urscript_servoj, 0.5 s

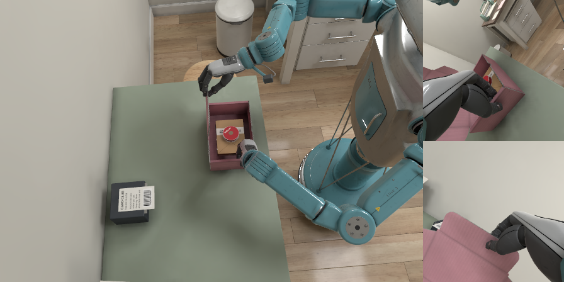R joints 97 15 -73 87 29 -68 75, 676 23 275, 46 27 -85, 88 2 48, 0, tips 15 43 124, 19 55 125, 5 54 126. L joints 70 39 -55 88 87 -68 -57, 575 158 65, 26 0 -97, -2 100 -1, 5, tips 16 -37 124, 21 -56 125, 4 -57 125. Torso joints 245. Base. Camera 646 623 1143, 3 -45 -89, -100 2 -4
servoj([1.6864, 0.2578, -1.2697, 1.5163, 0.5085, -1.1795, 1.3010]) # right
rq_move(255) # right
set_thumb([0.015, 0.043, 0.124]) # right
set_index([0.019, 0.055, 0.125]) # right
set_middle([0.005, 0.054, 0.126]) # right
servoj([1.2138, 0.6858, -0.9612, 1.5316, 1.5107, -1.1883, -0.9949]) # left
rq_move(243) # left
set_thumb([0.016, -0.037, 0.124]) # left
set_index([0.021, -0.056, 0.125]) # left
set_middle([0.004, -0.057, 0.125]) # left
set_torso([0.245])
set_base([0.000, 0.000, 0.0000])

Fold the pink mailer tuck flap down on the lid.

servoj([1.5350, 0.3327, -1.3543, 1.7555, -0.0407, -1.1681, 1.5242]) # right
rq_move(254) # right
set_thumb([0.019, 0.074, 0.108]) # right
set_index([0.020, 0.033, 0.114]) # right
set_middle([0.005, 0.041, 0.119]) # right
servoj([1.2148, 0.6856, -0.9614, 1.5317, 1.5104, -1.1891, -0.9942]) # left
rq_move(255) # left
set_thumb([0.017, -0.053, 0.118]) # left
set_index([0.020, -0.046, 0.122]) # left
set_middle([0.005, -0.052, 0.123]) # left
set_base([0.000, 0.000, -0.0002])
